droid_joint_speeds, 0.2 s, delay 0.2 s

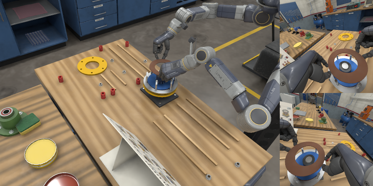R joints 28 78 -76 81 66 -58 46, 603 -9 193, -6 37 -93, 97 23 3, 5, tips 14 32 124, 15 62 125, 7 43 74, -10 40 66, -20 35 60. L joints 46 68 -71 100 48 -73 63, 572 139 194, 10 -36 -93, -98 -17 -4, 6, tips 14 -32 124, 15 -62 126, 6 -44 74, -10 -40 66, -19 -34 61. Torso joints 621. Base. Camera 646 995 896, 4 -72 -70, -100 -9 4

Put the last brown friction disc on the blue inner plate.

[0.00, -0.02, -0.01, -0.02, -0.01, 0.02, -0.02, 0.95, 0.000, 0.000, 0.000, 0.000, 0.000, 0.000, 0.000, 0.000, 0.000, 0.000, 0.000, 0.000, 0.000, 0.000, 0.000, -0.01, -0.04, -0.02, -0.02, -0.04, 0.03, -0.01, 0.94, 0.000, 0.000, 0.000, 0.000, 0.000, 0.000, 0.000, 0.000, 0.000, 0.000, 0.000, 0.000, 0.000, 0.000, 0.000, 0.000, 0.000, 0.000, 0.00]
